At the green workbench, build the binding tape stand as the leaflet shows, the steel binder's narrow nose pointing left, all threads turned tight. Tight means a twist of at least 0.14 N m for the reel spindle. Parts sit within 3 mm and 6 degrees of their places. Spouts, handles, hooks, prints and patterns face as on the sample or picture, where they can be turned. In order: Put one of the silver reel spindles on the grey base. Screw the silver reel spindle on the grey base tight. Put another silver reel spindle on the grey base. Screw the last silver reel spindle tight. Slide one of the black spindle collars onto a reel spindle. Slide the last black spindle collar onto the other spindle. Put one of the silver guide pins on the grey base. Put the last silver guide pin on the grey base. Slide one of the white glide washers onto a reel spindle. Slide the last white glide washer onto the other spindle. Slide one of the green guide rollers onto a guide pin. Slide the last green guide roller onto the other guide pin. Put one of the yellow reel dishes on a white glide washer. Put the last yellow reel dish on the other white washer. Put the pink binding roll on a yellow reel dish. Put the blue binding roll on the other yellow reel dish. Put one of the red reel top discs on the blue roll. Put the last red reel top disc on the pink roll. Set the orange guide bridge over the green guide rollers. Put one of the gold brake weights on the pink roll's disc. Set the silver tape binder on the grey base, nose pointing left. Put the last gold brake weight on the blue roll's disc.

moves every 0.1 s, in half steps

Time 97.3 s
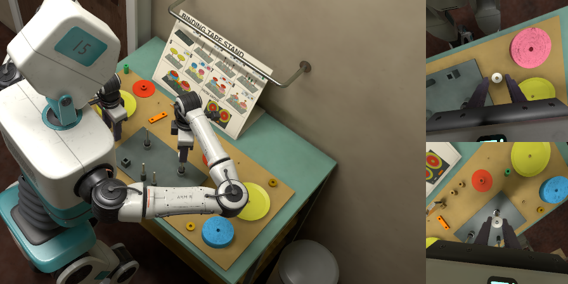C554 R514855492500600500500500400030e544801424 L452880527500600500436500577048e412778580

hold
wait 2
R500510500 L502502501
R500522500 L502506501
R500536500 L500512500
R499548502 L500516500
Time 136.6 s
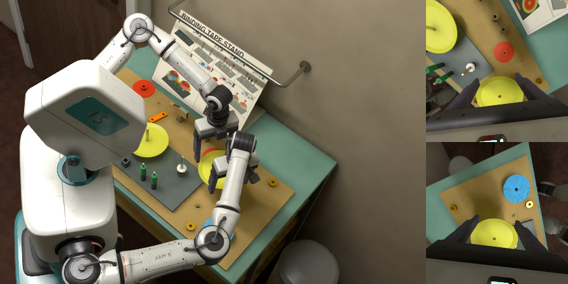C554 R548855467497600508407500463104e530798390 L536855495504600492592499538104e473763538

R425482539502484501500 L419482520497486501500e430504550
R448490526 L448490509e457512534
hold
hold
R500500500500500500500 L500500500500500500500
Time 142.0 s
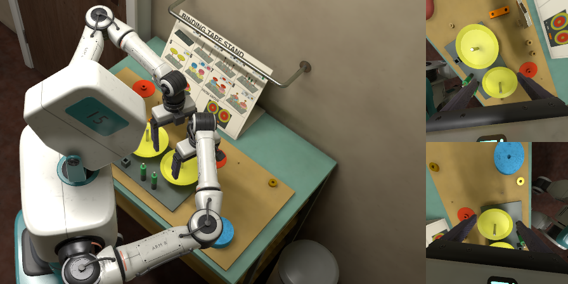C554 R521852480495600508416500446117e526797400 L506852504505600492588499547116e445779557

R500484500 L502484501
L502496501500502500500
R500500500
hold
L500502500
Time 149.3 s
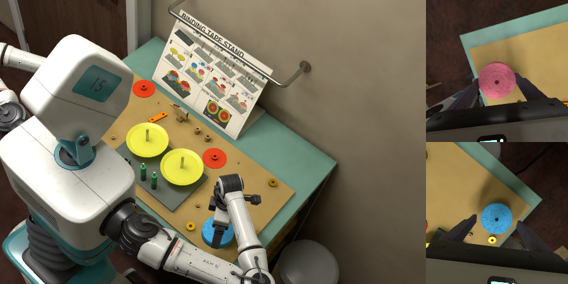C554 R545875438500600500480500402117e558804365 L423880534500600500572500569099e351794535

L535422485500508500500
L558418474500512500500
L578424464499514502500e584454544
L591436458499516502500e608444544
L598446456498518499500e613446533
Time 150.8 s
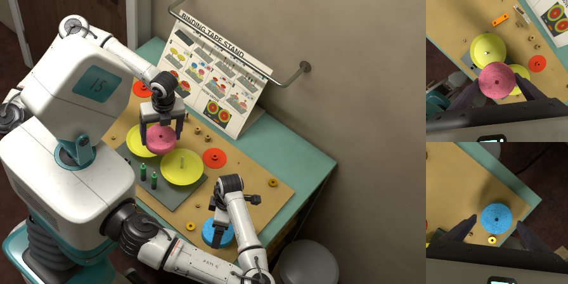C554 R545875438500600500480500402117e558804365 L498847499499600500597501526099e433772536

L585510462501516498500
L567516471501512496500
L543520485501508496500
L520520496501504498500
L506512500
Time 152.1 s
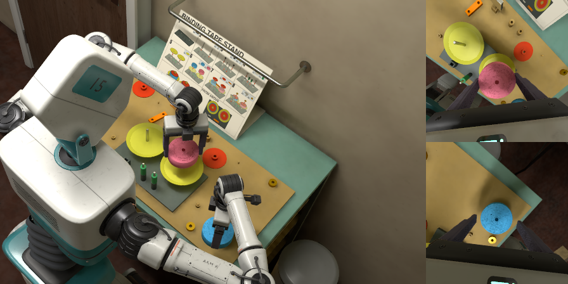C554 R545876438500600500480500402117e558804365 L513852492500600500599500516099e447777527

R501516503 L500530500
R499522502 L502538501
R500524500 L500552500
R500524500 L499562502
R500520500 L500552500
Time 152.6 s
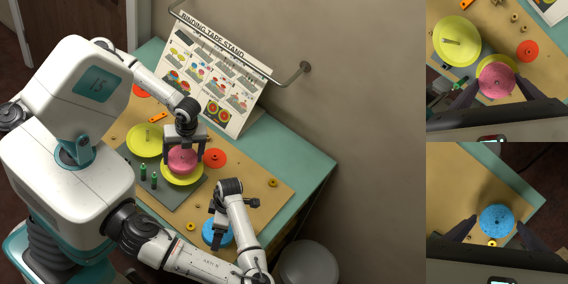C554 R545881439500600500480500402117e558806365 L513864492500600500599500516099e449783527

R500514500 L500536500
R500508500 L500520500
R500506500500500500479 L500510500500500500513
hold
hold
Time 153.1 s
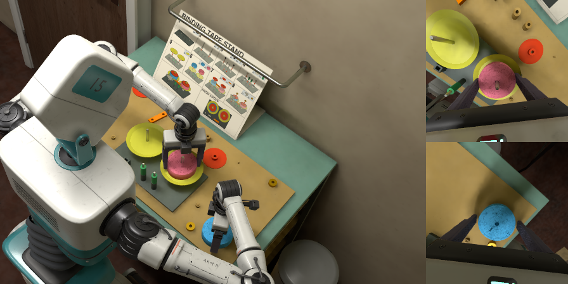C554 R545884438500600500480500402117e558807365 L513870492500600500599500516099e449786527

hold
hold
R499498502501500498494
L500496500
R500488500 L500486500
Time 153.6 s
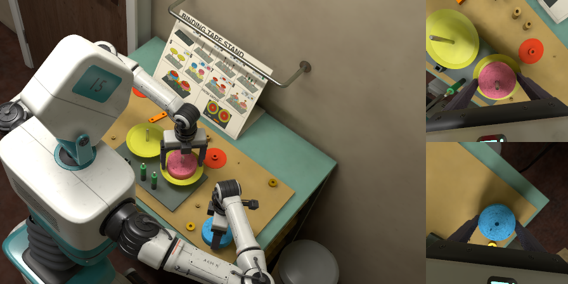C554 R545884439501600500480500402099e558807366 L513870492500600500599500516112e449786527

R499474502 L499472502
R492452510 L497450509500502500500
R482432521499498502500 L490434522500504500460
R467424539e518486553 L478438552500508500460
R455426556500498500500e522484576 L465452581500514500460
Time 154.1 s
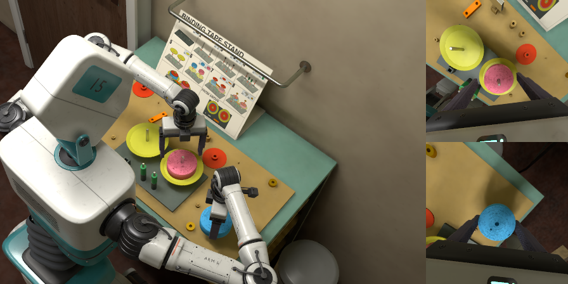C554 R541870443500600500481500402099e560804371 L511857498500600500599500512106e444779530

R447434568e519494598 L459470600500516500460
R440444574500498500500e514494611 L457484606499516502460
R437454578 L454496607499516502467
R437458582500496500500 L454502607500518500500
R432464584 L455506605502518501500
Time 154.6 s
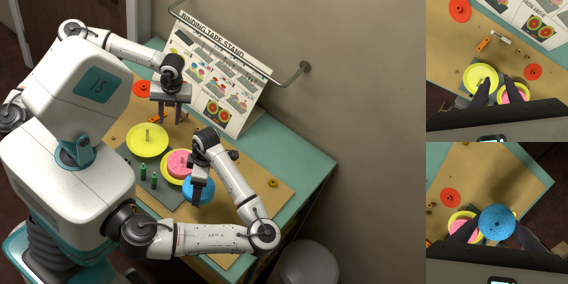C554 R525855464500600500484500401099e563801401 L500852526500600499600500496039e426780541

R432470584502498501500e477464608 L457514606502516501500e452508521
R432474584502498501500e470458604 L457518606500516500500
R432478586502496501500e461474599 L457522604500516500500
R432484586e451486599 L456528603502516501500
R432484586502498501500e444486593 L458530602502518501500
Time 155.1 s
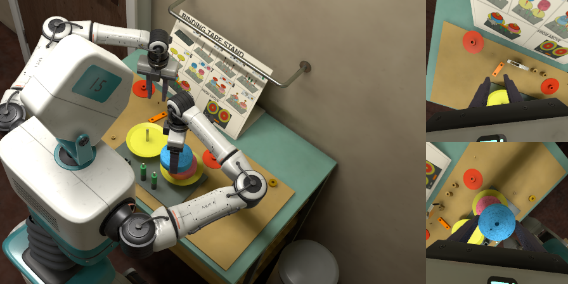C554 R507848488500600499486499401099e554794431 L488858555500600499598500481039e414784547

R432488586502498501500e438484586 L459536600502518501500
R432494586502496501500 L459542598502516501500
R435500583 L461550592500514500500
R439506578502498501500 L467556584501512498500
R450512563 L474556561503510499500
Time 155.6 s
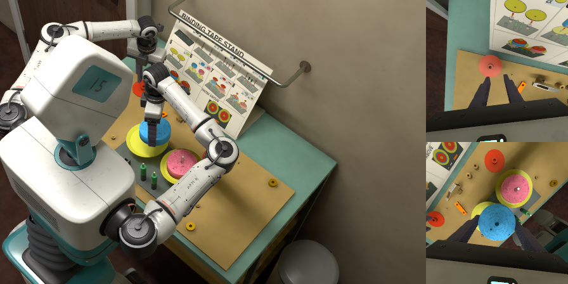C554 R488847510500600499488499401099e535791453 L477870581500600499595500467039e411792548

R464518549504498499500 L484552541503508499500
R481520529 L493540521
R493518513 L499528508
R499510504
L502502501
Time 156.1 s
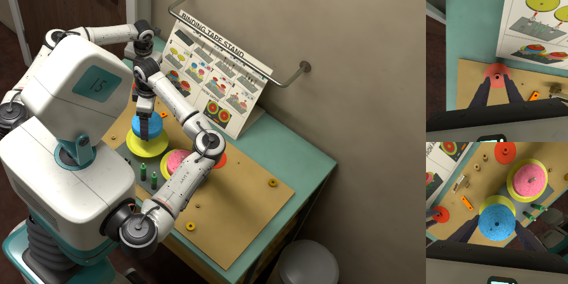C554 R483851518500600501489501401099e528793458 L475880587500600500593500464039e412798548

hold
L500500500
hold
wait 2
R501510498 L500502500
R501520498 L500506500
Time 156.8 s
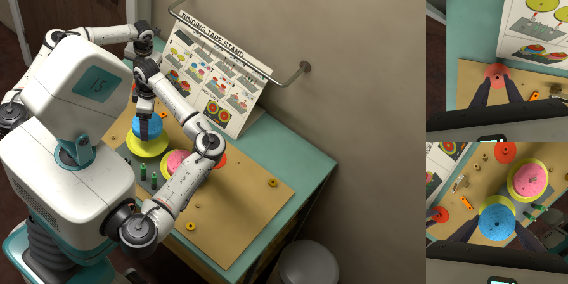C554 R483852517500600500489501401099e528793458 L475880587500600500593500464039e412798548

R500530500 L500512500
R500538500 L500516500
R500552500 L500518500
R500560500 L500518500
R502552501 L500514500
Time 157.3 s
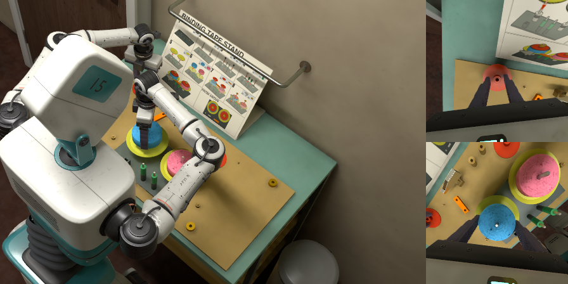C554 R483866517500600500489500401099e529799458 L475884587500600500593500464039e413800548

R500536500 L500508500
R500520500 L500506500
R500508500500500500514 L500504500500500500480
R500502500
hold
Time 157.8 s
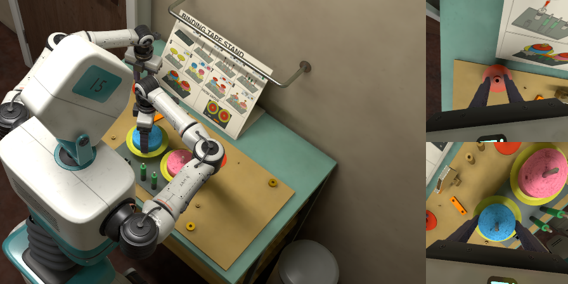C554 R483870517500600500489500401111e529802457 L475885587500600500593500464038e413800547

hold
hold
L500500500500500500497
R500498500 L500498500
R500488500 L500486500
R502474501 L501470498
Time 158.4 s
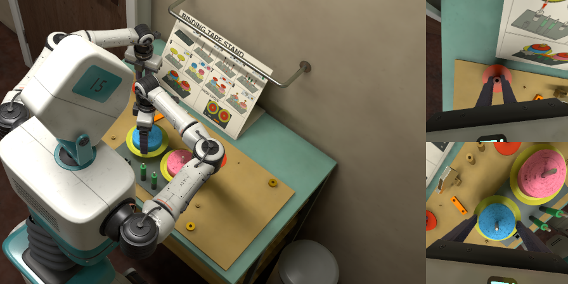C554 R483868517500600500489500401113e529802457 L475884587500600500593500464021e413800547

R509458499 L502444488500502500500
R522448497500500500460 L503424473499504502500
R554452496500500500460 L508418446500508500500
R587464494500500500460 L511424419500512500500
R605480490 L511434402499514502500
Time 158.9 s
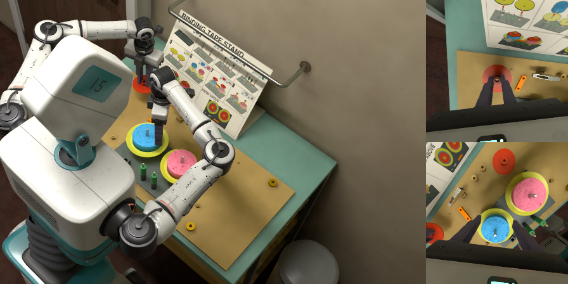C554 R497857516500600501489501401080e535796453 L477864573500600501590500457021e407790549

R611492490498500499460 L514442395497516501500e486460497
R615504492498500499466 L513450390498516499500
R615514492 L514458386497516501500
R611528490 L515462384497516501500
R607540491 L515468384497516501500
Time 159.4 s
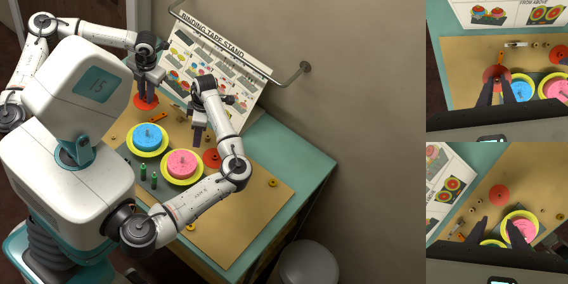C554 R528861513500600500489499401045e546797442 L480851543500600501583500444021e405781548

R594554492 L514474386497516501500
R577566493 L514484388497516501500
R550568496 L511500407500514500500
R523562500 L510514429498510499500
R508544501 L505522461498506499500
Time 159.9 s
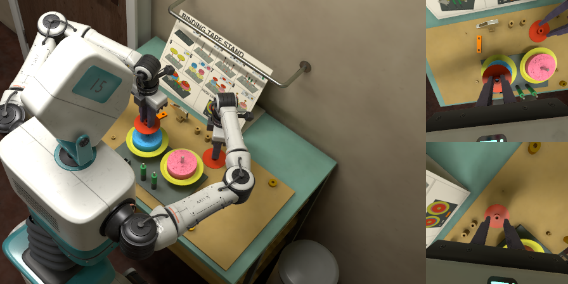C554 R543877512500600499489499401039e549804437 L483851518500600501576500434021e413778545

R500528500 L503524486
L501516498
R500504500
hold
R500500500
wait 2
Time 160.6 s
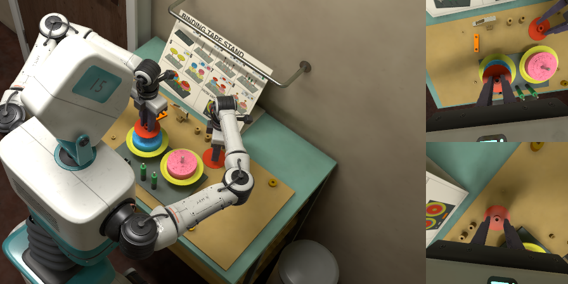C554 R543880512500600500489500401039e549806437 L483853518500600500575500434021e414780546

hold
R500504500 L500508500
R500508500 L501518498
R500516500 L501530498e504508501
R500522500 L500536500e504510501
R500520500 L500536500
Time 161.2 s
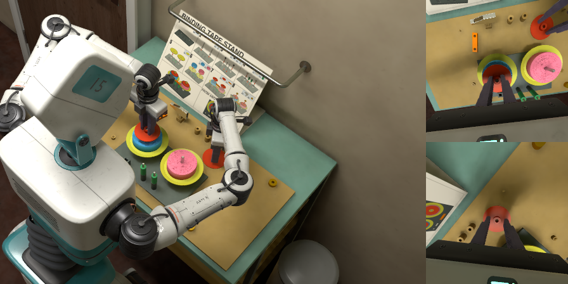C554 R543882512500600500489500401039e548808438 L483858517500600500575500434021e414781546

R500516500 L500530500
R499510502 L500518500
R498506499500500500480 L500508500500500500514
hold
hold
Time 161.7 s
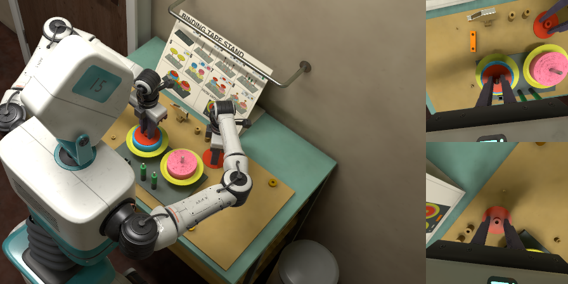C554 R543886512500600500489500401039e548809438 L483864517500600500575500434021e415784546

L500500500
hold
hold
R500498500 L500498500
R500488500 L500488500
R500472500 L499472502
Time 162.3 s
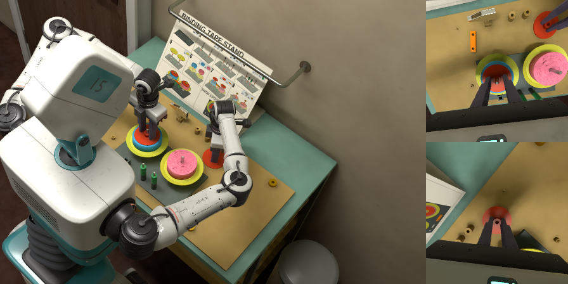C554 R543885512500600500489500401021e548808437 L483863517500600500575500434035e415783546

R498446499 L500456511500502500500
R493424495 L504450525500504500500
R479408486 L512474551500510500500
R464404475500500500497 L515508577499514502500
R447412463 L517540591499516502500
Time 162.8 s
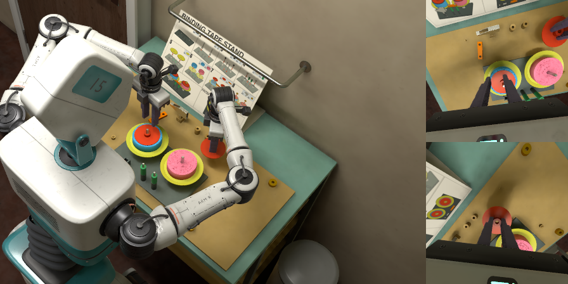C554 R540866510500600500489500401022e551799435 L485855526500600500572500430035e413782546

R432426453 L518560593500516500500
R422448445 L516572586501516498500
R420468444 L516578575503514499500
R430488450 L512572557503510499500
R444502461 L510562539503508499500
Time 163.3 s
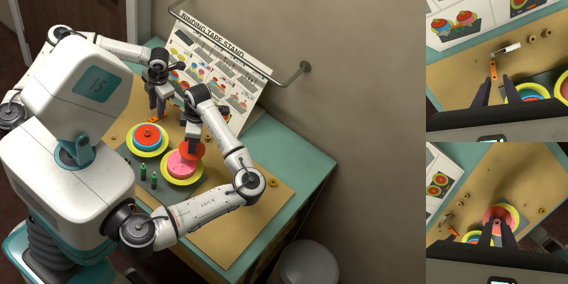C554 R519851496501600501489501401021e554794430 L490874549499600499561500421035e416793547

R462510474 L505546521
R479512486 L504530508
R491510495 L501514503
hold
L500500500
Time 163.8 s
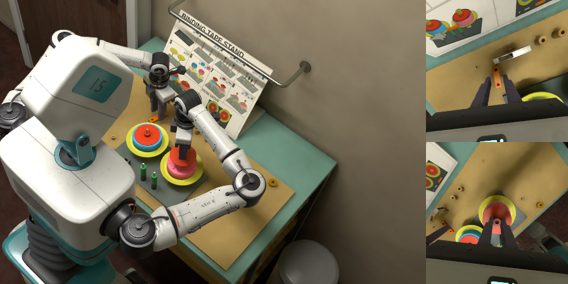C554 R514853492500600500489500401021e554795430 L490881552500600500559500419035e418796546

hold
hold
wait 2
R500508500 L500504500e502494501
R498520499 L500508500
R501530498 L502514501
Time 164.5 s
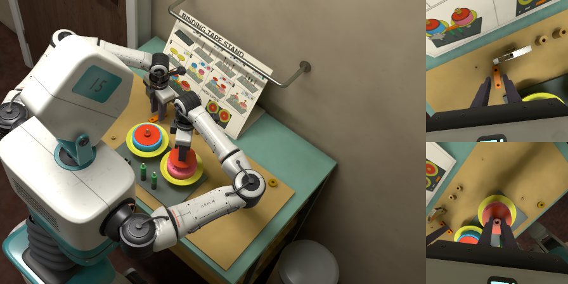C554 R513856492500600500489500401021e554796430 L491882552500600500559500419035e418796546

R500534500 L500520500
R500534500 L500520500
R500530500 L500516500
R500520500 L500508500
R500510500500500500514 L500504500500500500477
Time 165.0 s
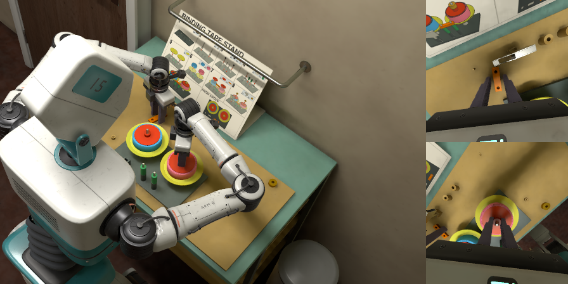C554 R513864492500600500489500401021e555800429 L491886552500600500559500419035e419798546

L500502500
hold
hold
hold
hold
L500498500
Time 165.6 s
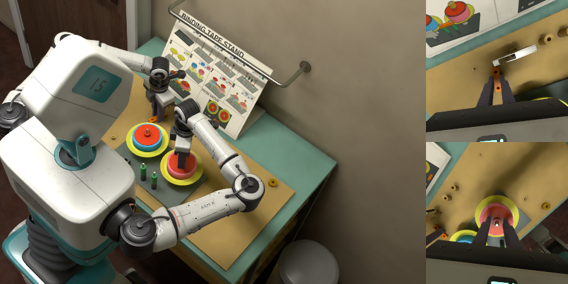C554 R513864492500600500489500401035e555800429 L491886552500600500559500419018e419798546

R500494500 L500486500
R500484500 L500468500500500500490
R500470500 L500440500
R499458497 L501414498
R503454486 L501402492500504500500
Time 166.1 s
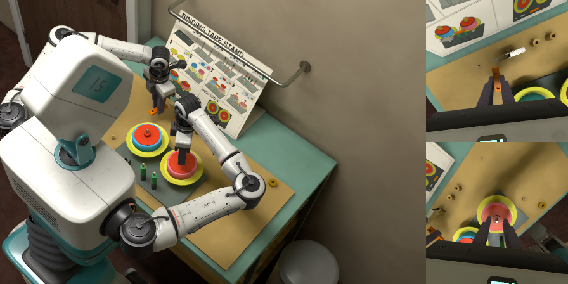C554 R513856491500600500489500401035e555797429 L491871552500600501559500419018e417792547

R505458472 L499404478499512502500
R510476455 L498420453499526502500
R512496441500500500510 L496438427497540501500
R514514431 L495458411500548500500
R516528425 L496474408500550500500
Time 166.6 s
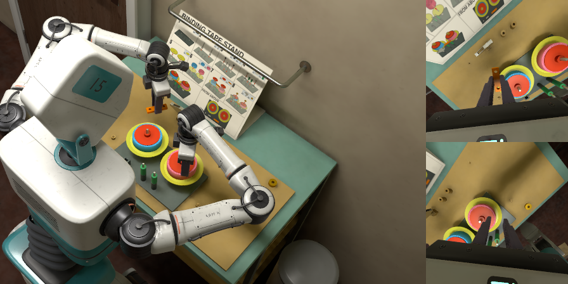C554 R516854477500600501489501401035e560796418 L490853535500600501530501405018e415783546

R516538425 L495484405499550502500e513484494
R514544429 L496490403497550501500e520486492
R514546431 L498494404497552501500e522488491
R514548431 L497500406497552501500e529494489
R514550435 L496504403500552500500e534500488
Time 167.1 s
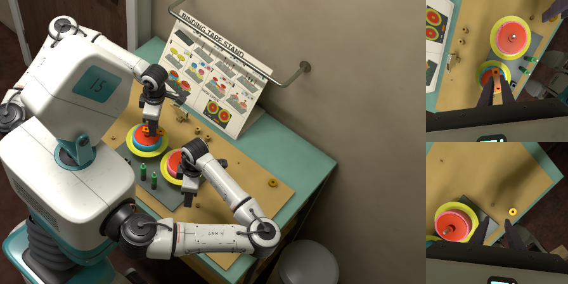C554 R520866457500600501489501401045e564802398 L488852509500600501481500402018e421779544

R512550441 L496506403500550500500e541502485
R510548448 L497510406497550501500e545502482
R509542456 L497512412497548501500
R507534467 L497514425498540499500
R504528476 L496516439498532499500
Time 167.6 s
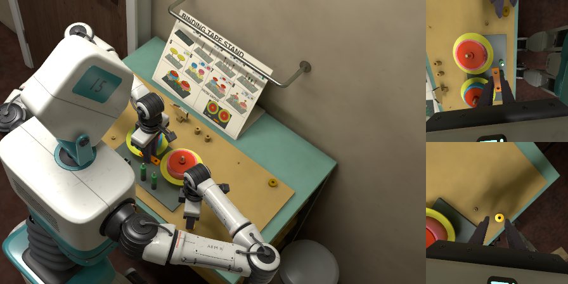C554 R523878445500600500489500401045e563806382 L487855486500600500442500419018e433780538

R503520486 L499516461500522500500
R502512494 L501512479500512500500
R501506498 L499506491
hold
hold
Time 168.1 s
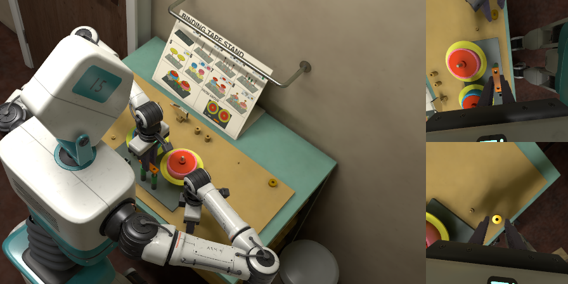C554 R523880444500600500489500401045e562807380 L487857481500600500436500424018e436781536

hold
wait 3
L500508500
L500516500500498500500
L501520498
L500516500
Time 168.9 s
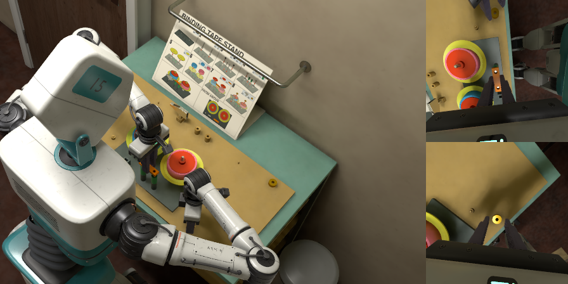C554 R523880444500600500489500401045e562807380 L487860481500600500436500423018e437783536

L500510500
hold
hold
hold
L500516500
L500528500
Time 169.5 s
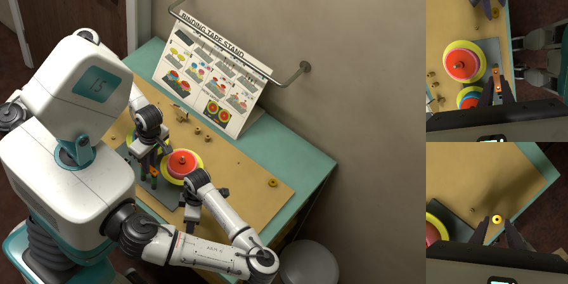C554 R523880444500600500489500401045e562807380 L487861481500600500436500423018e437784536

L500534500
L500532500
L500522500
hold
hold
hold
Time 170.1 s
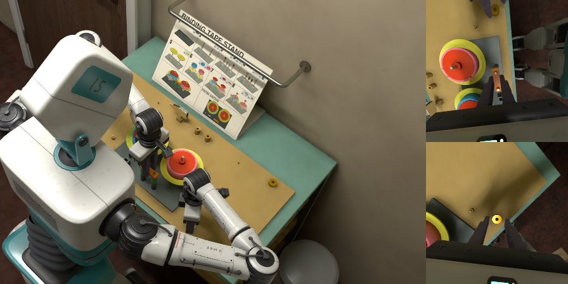C554 R523880444500600500489500401045e562807380 L487864481500600501436500423018e438785536

R502514501 L500518500
R502528501 L500512500
R502528501 L500508500
R501520503500500500480 L500504500498500499513
R500512500
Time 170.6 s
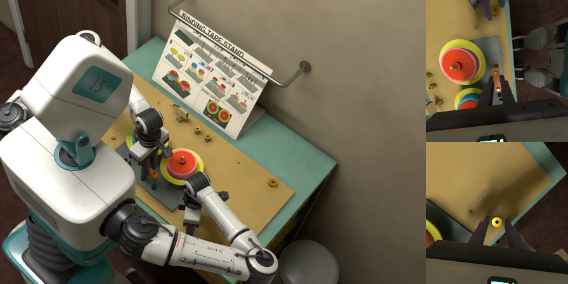C554 R523886444500600500489500401045e562809380 L487864481500600500436500423018e437785536

R500504500
L500504500500500500500
hold
hold
R500498500 L500496500
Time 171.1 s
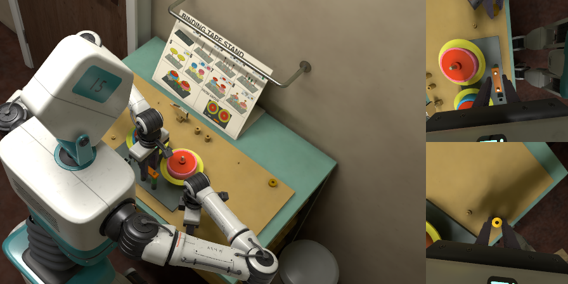C554 R523886444500600500489500401027e562809380 L487865481500600500436500423031e438786536

R500492500500500500496 L500486500
R499482502 L501474504
R499464508 L506460519
R495450520 L513454541
R493440538e507476547 L524464572
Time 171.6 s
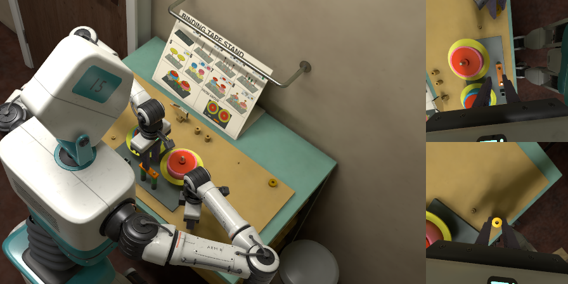C554 R523879446500600500489500401027e562807382 L488856486500600500436500423031e435782538

R489434556e509472565 L532480596
R487436567 L536496608
R485442573 L536504610
R484446577 L536510610
R483450579 L536516608
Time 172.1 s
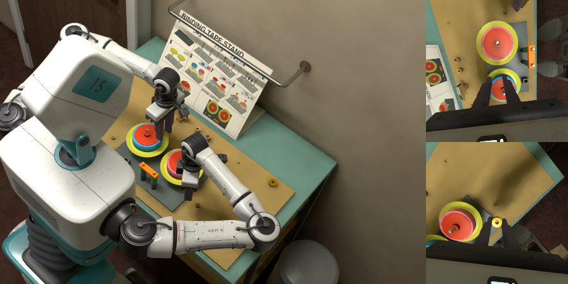C554 R519862464500600500489500401027e563800404 L498855514500600499436499423031e428784541

R484456583 L536520608
R483462585 L536524608
R483470579 L536526604
R486478571 L534528597
R488490557 L529528580
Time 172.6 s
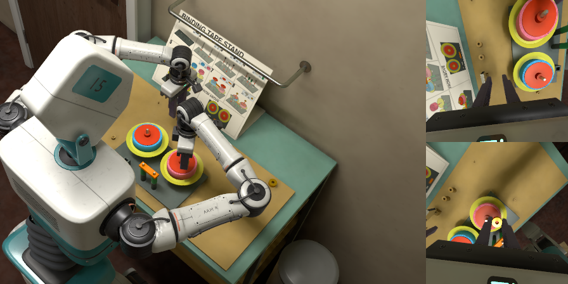C554 R515853485500600499489499401027e557796425 L507861542499600499436499423031e433790540

R490500545 L525524562
R495508526 L516520539
R499510510 L510516520
R499508502 L506510508
hold
